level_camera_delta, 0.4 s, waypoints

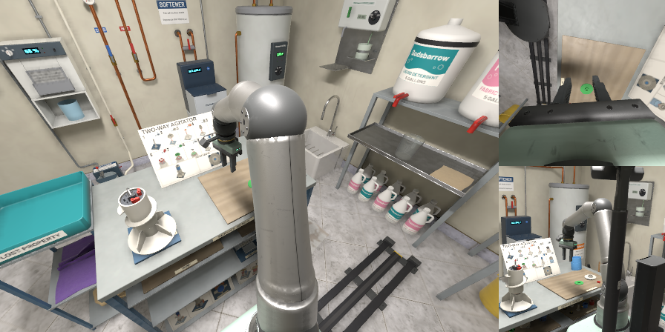R -81 500 591, 0 100 0, -72 0 69, 40. Base. Camera 737, 0 65 76, 100 0 0

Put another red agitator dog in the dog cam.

R621562558500486500500
